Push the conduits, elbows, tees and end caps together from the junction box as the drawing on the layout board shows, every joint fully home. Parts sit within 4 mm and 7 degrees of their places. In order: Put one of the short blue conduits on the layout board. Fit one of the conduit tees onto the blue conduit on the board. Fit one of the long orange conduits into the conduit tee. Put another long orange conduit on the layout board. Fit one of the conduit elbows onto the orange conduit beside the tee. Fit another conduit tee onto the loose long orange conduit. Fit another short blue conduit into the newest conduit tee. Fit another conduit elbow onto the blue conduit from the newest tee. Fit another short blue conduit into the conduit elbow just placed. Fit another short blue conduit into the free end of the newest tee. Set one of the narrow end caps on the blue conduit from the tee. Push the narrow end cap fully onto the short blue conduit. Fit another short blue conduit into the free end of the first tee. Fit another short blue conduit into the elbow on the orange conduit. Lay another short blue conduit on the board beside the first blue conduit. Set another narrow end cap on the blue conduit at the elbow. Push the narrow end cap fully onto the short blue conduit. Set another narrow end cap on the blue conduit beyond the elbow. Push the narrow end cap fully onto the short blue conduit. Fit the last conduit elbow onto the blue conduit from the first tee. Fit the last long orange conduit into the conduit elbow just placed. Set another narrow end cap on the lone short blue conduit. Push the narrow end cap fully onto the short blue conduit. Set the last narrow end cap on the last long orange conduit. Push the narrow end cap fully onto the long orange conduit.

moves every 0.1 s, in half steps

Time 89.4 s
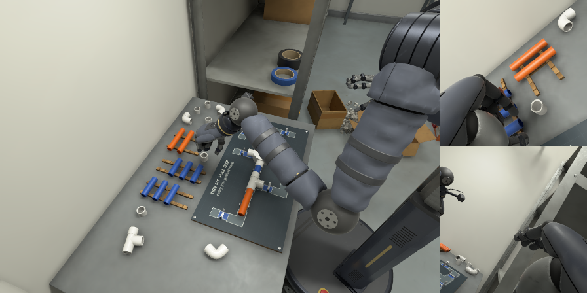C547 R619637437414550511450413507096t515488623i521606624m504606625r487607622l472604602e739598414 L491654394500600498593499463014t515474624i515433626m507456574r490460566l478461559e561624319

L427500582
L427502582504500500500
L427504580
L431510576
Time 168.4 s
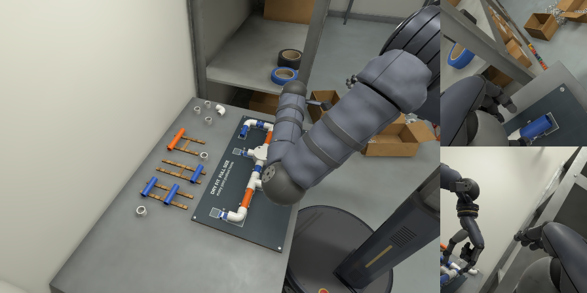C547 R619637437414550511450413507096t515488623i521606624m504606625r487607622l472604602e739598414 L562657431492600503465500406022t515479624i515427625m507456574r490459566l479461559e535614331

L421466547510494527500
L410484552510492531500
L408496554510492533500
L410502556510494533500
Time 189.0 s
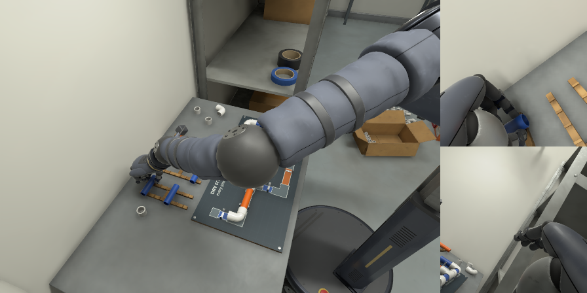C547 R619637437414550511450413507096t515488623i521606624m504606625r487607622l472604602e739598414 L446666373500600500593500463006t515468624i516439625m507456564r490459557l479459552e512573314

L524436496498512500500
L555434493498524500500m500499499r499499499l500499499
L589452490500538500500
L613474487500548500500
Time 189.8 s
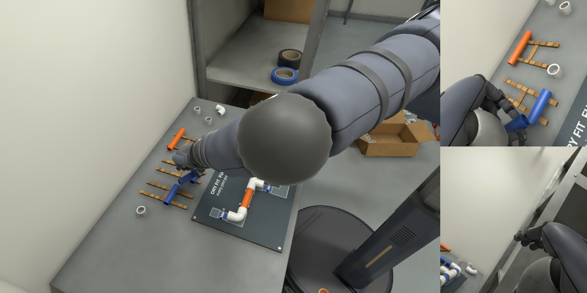C547 R619637437414550511450413507096t515488623i521606624m504606625r487607622l472604602e739598414 L485654369499600500557500418006t515468624i516439625m507455563r490457556l478458550e518548299

L623502486500552498500
L623502486500554500500
L623502484500552500500
L621502486500552498500
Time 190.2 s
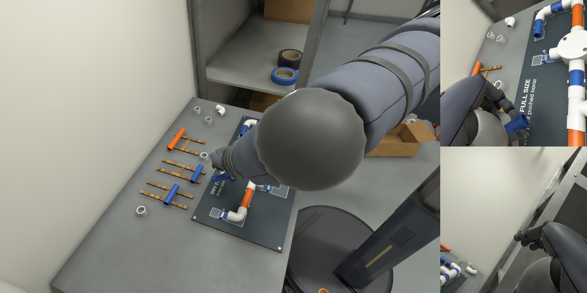C547 R619637437414550511450413507096t515488623i521606624m504606625r487607622l472604602e739598414 L511654366498600500521500402006t515468624i516439625m507455563r490457556l478458550e522543294

L619502486500552498500
L619504486498552500500
L619506488500552500500
L615520487500550500500
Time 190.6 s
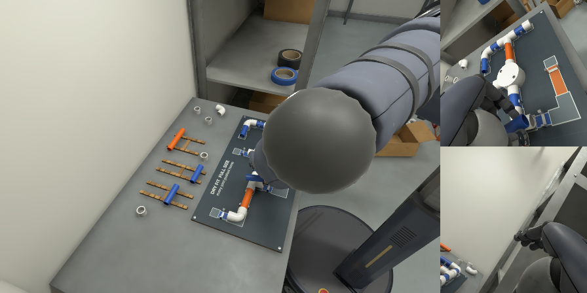C547 R619637437414550511450413507096t515488623i521606624m504606625r487607622l472604602e739598414 L536655363498600501483500401006t515468624i516439625m507455563r490457556l478458550e523542293

L605538489500546500500
L577546489500534498500
L536544494500516498500
L508532499
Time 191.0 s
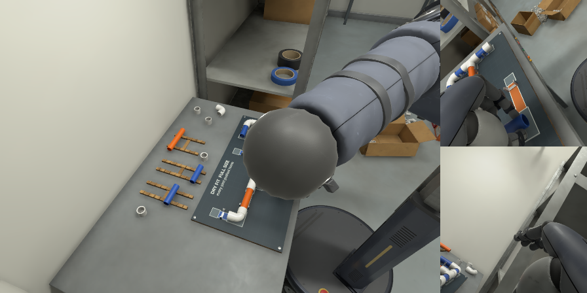C547 R619637437414550511450413507096t515488623i521606624m504606625r487607622l472604602e739598414 L550664362498600501463500407006t515468624i516439625m507455563r490457556l478458550e519551297

L500516500
hold
hold
hold
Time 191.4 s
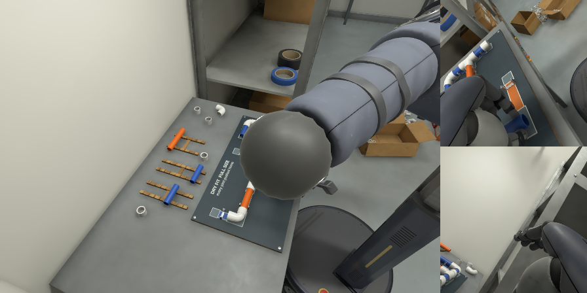C547 R619637437414550511450413507096t515488623i521606624m504606625r487607622l472604602e739598414 L550665362498600501464500407006t515468624i516439625m507455563r490457556l478458550e519553298

L498510502500502500500
L496518502498506500500
L494518504498504498500
L494512502
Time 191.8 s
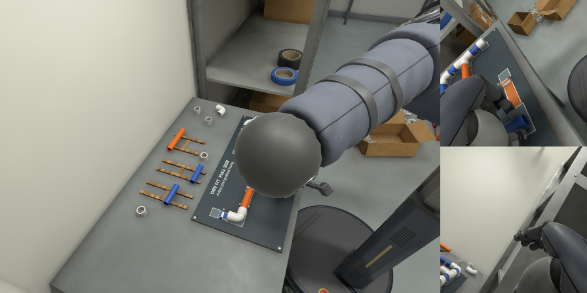C547 R619637437414550511450413507096t515488623i521606624m504606625r487607622l472604602e739598414 L549668362499600500461499408006t515468624i516439625m507455563r490457556l478458550e517555300

L496506502500500498500
L494502502
L490500503502500500500
L488500505502500502500
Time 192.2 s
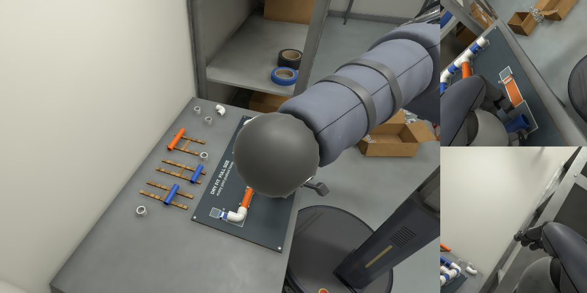C547 R619637437414550511450413507096t515488623i521606624m504606625r487607622l472604602e739598414 L547668363499600500461500408006t516468624i516439625m507455563r490457556l478458550e517555300

hold
L498500502
hold
hold
hold
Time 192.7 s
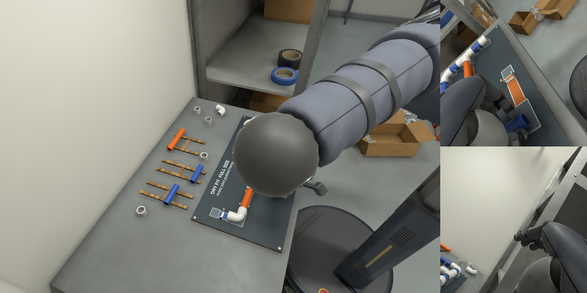C547 R619637437414550511450413507096t515488623i521606624m504606625r487607622l472604602e739598414 L546668363499600500461500408006t516468624i516439625m507455563r490457556l478458550e517555300

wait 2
L492500503
L484500507
L481500509502500502500
L484498507
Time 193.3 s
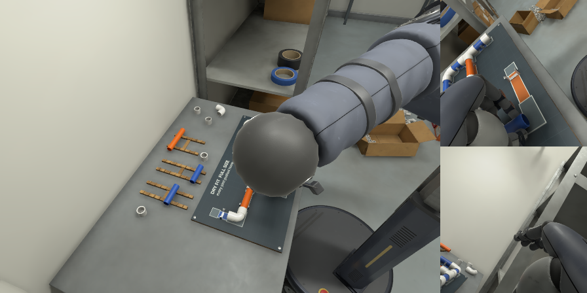C547 R619637437414550511450413507096t515488623i521606624m504606625r487607622l472604602e739598414 L544669364498600501461500408006t516469624i516439625m507455563r490457556l478458550e517555300

L490498503
L496500502
L500500500500500500500
hold
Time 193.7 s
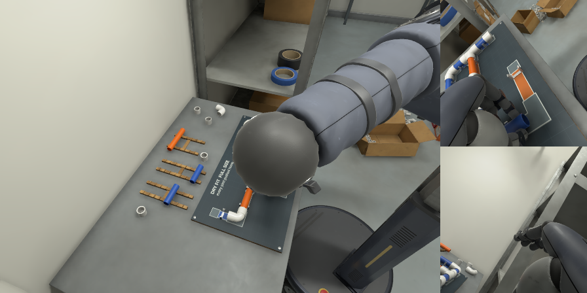C547 R619637437414550511450413507096t515488623i521606624m504606625r487607622l472604602e739598414 L543668365498600501461500408006t516469624i516439625m507455563r490457556l478458550e517555300

Lt500488496i501510497
Lt500496499i501504499
Lt500501500i500499500
Lt500502500i500498500
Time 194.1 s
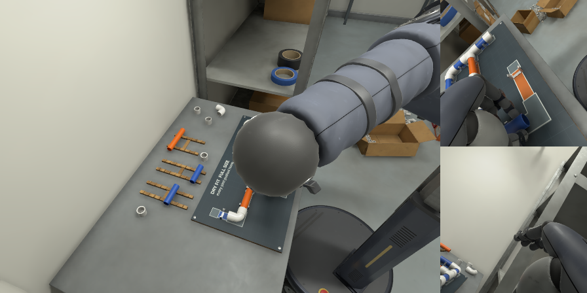C547 R619637437414550511450413507096t515488623i521606624m504606625r487607622l472604602e739598414 L543668365498600501461500408009t516470624i516437625m507455563r490457556l478458550e517555300

Lt500503500i500497500
hold
Lt500502500m500500502r500501501l500501501
Li500498500m500501506r500501502l501503503
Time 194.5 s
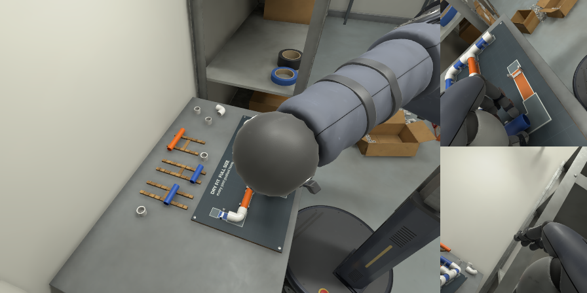C547 R619637437414550511450413507096t515488623i521606624m504606625r487607622l472604602e739598414 L542668365498600501461500408012t516473624i516435625m507455564r490457556l478459551e517555300

L500500500t500502500r500502506l500501504
Lt499501500i499498500r500501504l500501503
Lm499500502r500503504l501500505
Lm499500502r500501505l501501504
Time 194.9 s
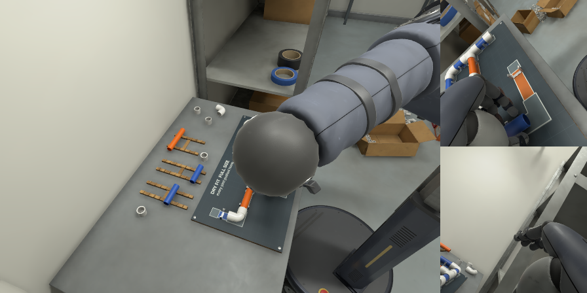C547 R619637437414550511450413507096t515488623i521606624m504606625r487607622l472604602e739598414 L542668365498600501461500408014t515474624i515433625m506457569r490460562l479461557e517555300

Lm500500502l501500504
Lt500501500i500499500m500500502r500499503l500500502
L500498500m500500502
L500494500m500500502
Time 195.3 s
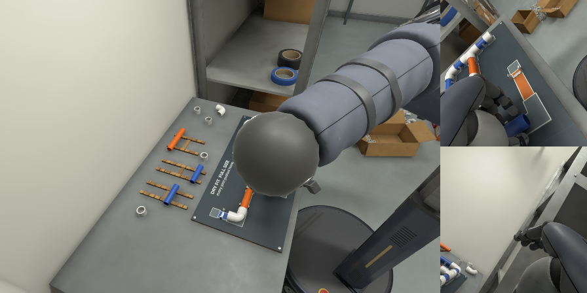C547 R619637437414550511450413507096t515488623i521606624m504606625r487607622l472604602e739598414 L542668365498600501461500408015t515474624i515431625m506457571r490460566l479461559e517555300

L500490500m500500502
L500490500m500500502
L500492500
Re500502500 L500492500m500499501e498490502
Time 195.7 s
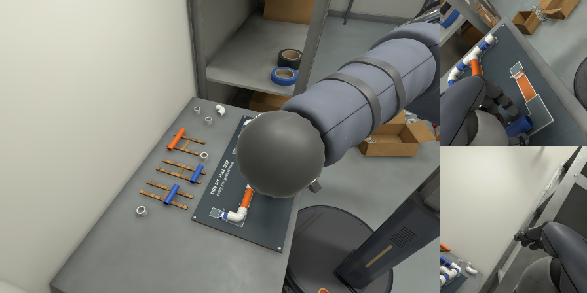C547 R619637437414550511450413507096t515488623i521606624m504606625r487607622l472604602e739598414 L542666365498600502461501408015t515475624i515431625m506457573r490460566l479461559e518554299

Re500502500 L500492500e496490504
Re500502500 L494480500498496500500e498478502
L476456498500488500500t501494499i501506499m500500499r500500499l500500499e507456490
L462444496500480500500t500499500i500501500m500500501r499500500l501500500e517444479
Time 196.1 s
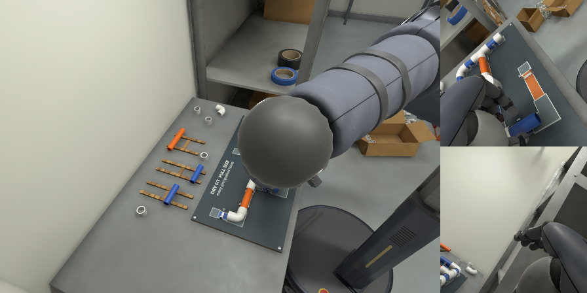C547 R619638437414550511450413507096t515488623i521606624m504606625r487607622l472604602e739598414 L539660364498600500467500406012t515472624i515434625m507456573r490460565l478461559e518548298

L448456495500472500500t501494499i501506499m500500499r500500499l500500499
L440474492500466500500t500502501i500499501m500500501r500500501l500500501
L435486490500462500500t500497500i500503500m499500500r501500500l501500500
L419490489500456500500t499503501i499497501m500500501r500500501l500500501
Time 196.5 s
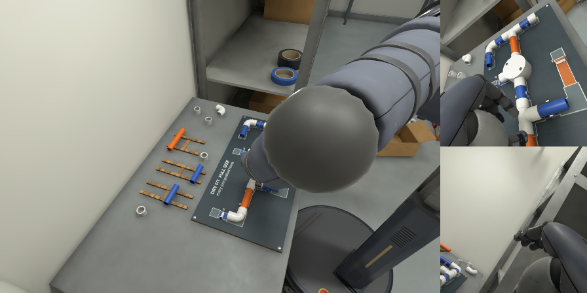C547 R619637436414550511450413507096t515488623i521606624m504606625r487607622l472604602e739598414 L526654362498600500492500400010t515471624i516435625m506457574r490460566l479461559e523542293

L401496486500446498500
L387500483500438500500
L383500483500436500500
L383500485500436500500t500501500
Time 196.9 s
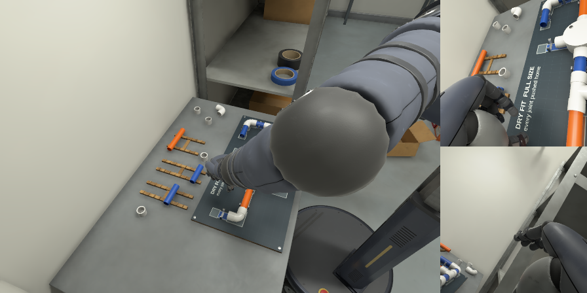C547 R619637436414550511450413507096t515488623i521606624m504606625r487607622l472604602e739598414 L502654359499600499537500407013t515473624i515433626m507456574r490460566l478461560e525541292

L383500485500436500500l501500500e485502515
L385500483500436500500
L385500483500436500500
L387504485500436500500
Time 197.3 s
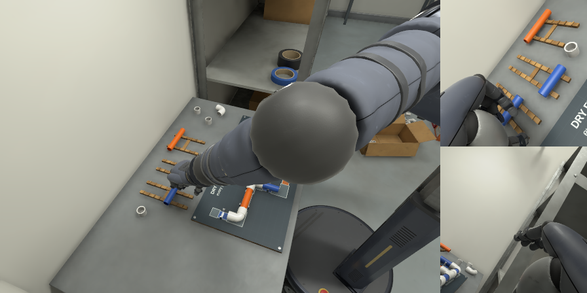C547 R619637437414550511450413507096t515488623i521606624m504606625r487607622l472604602e739598414 L477654355500600500576499434014t515474624i515433626m507456574r490460566l479461560e521543296

L387510485500438502500
L407516488500450502500
L438520492500466500500
L468516496500480500500
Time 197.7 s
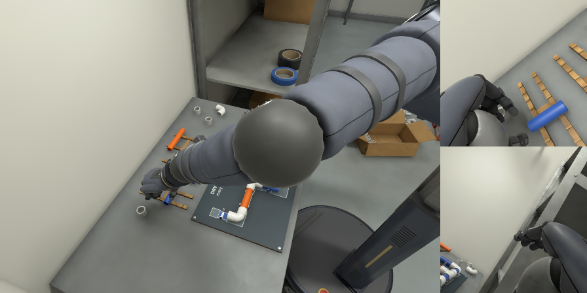C547 R619637437414550511450414507096t515488623i521606624m504606625r487607622l472604602e739598414 L460658352501600500593499462014t515474624i515433626m507456574r490460566l479461560e517550300

L488506499
hold
hold
L502504504
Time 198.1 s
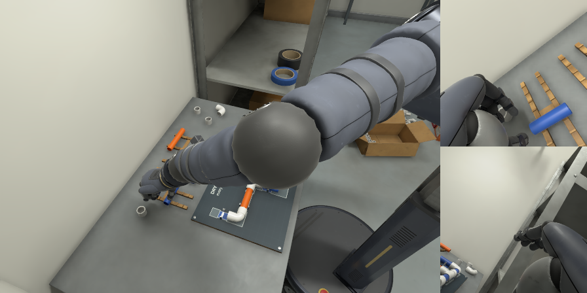C547 R619637437414550511450413507096t515488623i521606624m504606625r487607622l472604602e739598414 L459658352500600500593500464014t515474624i515433626m507456574r490460566l479461560e517552300

L503522512
L507540520500502502500
L507546516
L502540506
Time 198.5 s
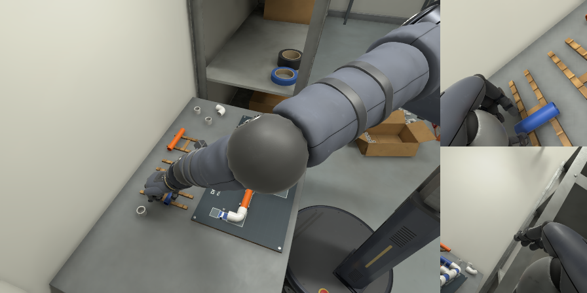C547 R619637437414550511450413507096t515488623i521606624m504606625r487607622l472604602e739598414 L460666356500600500593500463014t515474624i515433626m507456574r490460566l479461560e515558303

L500528500
L502518498
hold
hold
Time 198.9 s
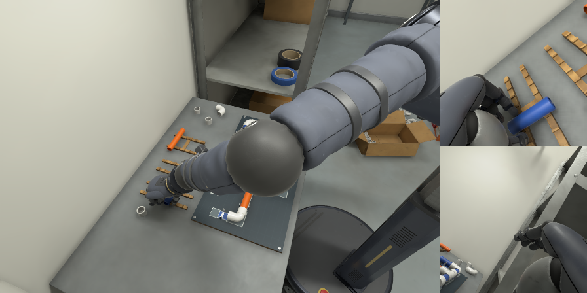C547 R619637437414550511450413507096t515488623i521606624m504606625r487607622l472604602e739598414 L460669355500600500593500463014t515474624i515433626m507456574r490460566l479461560e515561304

hold
Lt500495500i500506500
hold
Lt500495500i500506500
Lt500495500i500503500
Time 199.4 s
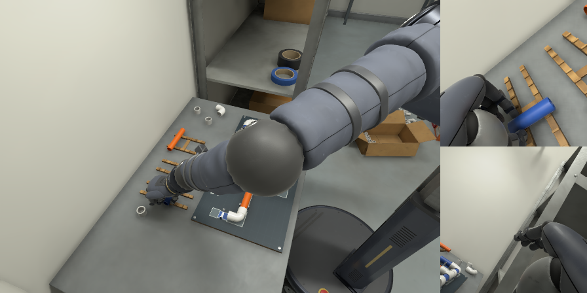C547 R619637437414550511450413507096t515488623i521606624m504606625r487607622l472604602e739598414 L460669355499600500593500463008t515469625i515437626m507456574r490460566l479461560e515561304

Lt501496499i501506498r500500499
Lt501490497i502512496m500500497r500500497l500500498
Lt502484494i503518493
Lt502483494m500500497r500500497l501500497
Lt501483494i503517494m500500497r500500497
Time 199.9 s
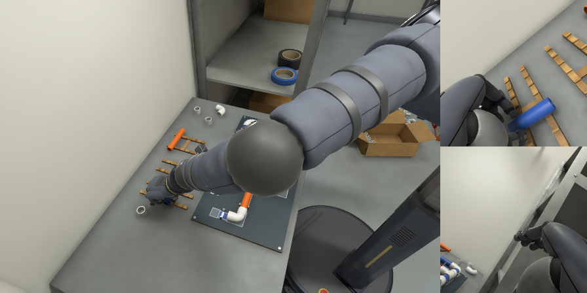C547 R619637437414550511450413507096t515488623i521606624m504606625r487607622l472604602e739598414 L460669355499600500593500463006t515468624i515439625m507456571r490460563l479461558e515561304

Lm500500497r500500497l501499497
Lm500500497r500500497
Lm500500497r500500497l500500498
Lt502483495m500500497r500499497l500500498
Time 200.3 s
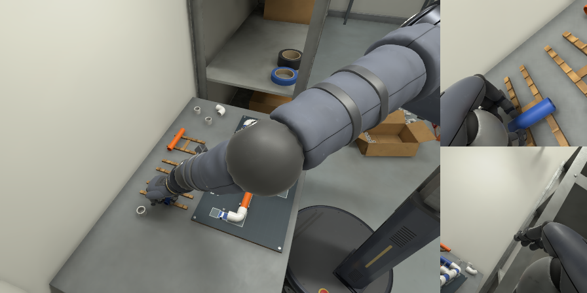C547 R619637437414550511450413507096t515488623i521606624m504606625r487607622l472604602e739598414 L460669355499600500593500463006t515468624i516439625m507456567r490460560l479460554e515561304

L500492500
L500480500m500500497r500499498l500499498
L504458500500506500500
L512434499500518500500
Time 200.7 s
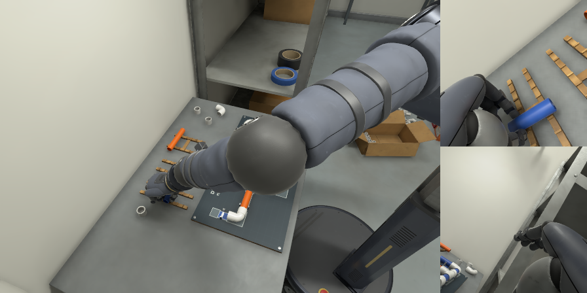C547 R619637437414550511450413507096t515488623i521606624m504606625r487607622l472604602e739598414 L460665355499600500592500462006t515468624i516439625m507456564r490459557l479459552e515557302

L522432493500534498500m500499499r499499499l500499499
L535452490500552498500
L543476489500562500500
L545490489502566500500
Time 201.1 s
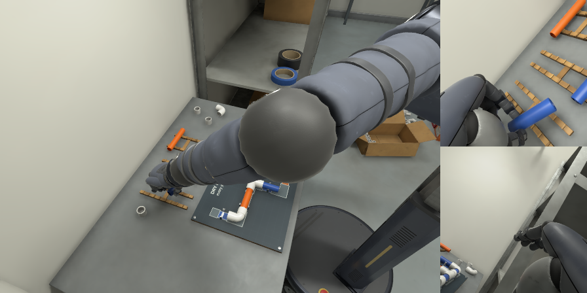C547 R619637437414550511450413507096t515488623i521606624m504606625r487607622l472604602e739598414 L467654354499600500574500433006t515468624i516439625m507455563r490458556l478458551e518545298

L545500489502566498500
L543502487500566498500e491478515
L545500487500566498500e493486512
L545500489500566498500e496494508
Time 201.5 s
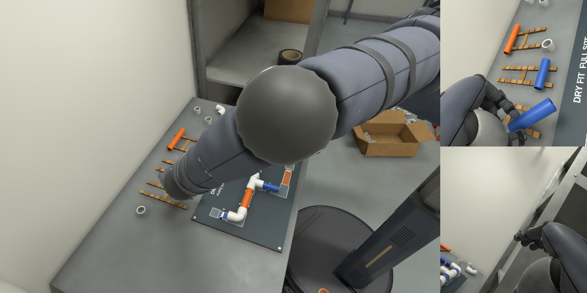C547 R619637437414550511450413507096t515488623i521606624m504606625r487607622l472604602e739598414 L476654351500600500533500406006t515468624i516439625m507455563r490458556l478458551e517541300

L545502491500566498500
L545504489500566498500
L545516489500564498500
L541536489500562498500
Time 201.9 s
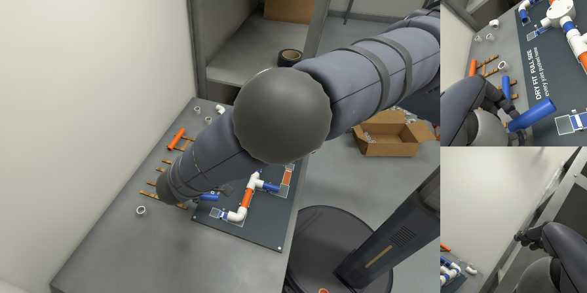C547 R619637437414550511450413507096t515488623i521606624m504606625r487607622l472604602e739598414 L486655349501600500485500401006t515468624i516439625m507455563r490458556l478458551e516543301

L533546492500548498500
L516544497500524498500
L504532498
L500514500
